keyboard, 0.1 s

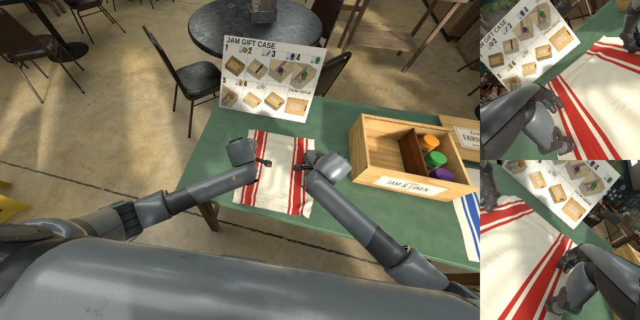R 258 648 360, -1 100 -2, 21 3 98, 60, tips 17 8 124, 27 85 125, 6 85 124, -13 40 67. L 39 647 411, -1 100 0, -23 0 -97, 60, tips 17 -9 124, 27 -85 125, 6 -85 124, -13 -40 66. Base. Head 8 58. Camera 666, 0 85 53, 100 0 0

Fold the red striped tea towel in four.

R> f2 L> f2 x1
